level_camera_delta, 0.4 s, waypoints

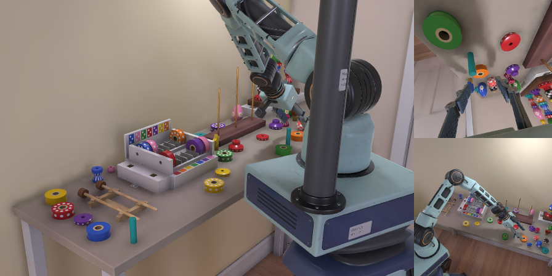R 293 516 1505, 45 71 54, -77 0 64, 69. Base. Camera 591, 0 36 93, 100 -1 0

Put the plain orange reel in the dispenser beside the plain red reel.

R514518510501500500500 B500500500
